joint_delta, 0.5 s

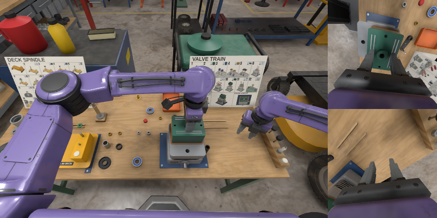R joints 130 73 32 116 -66 -80 -93, 429 -359 134, 0 0 -100, -47 -88 0, 40. L joints 96 5 88 91 -49 -108 31, 414 -89 243, 0 0 -100, 100 2 0, 46. Torso joints 809. Base. Camera 125 1 716, 60 1 -80, 1 -100 0

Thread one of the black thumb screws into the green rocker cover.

R581652504382534345253500 L507642513593519473466534 T498 B500500500
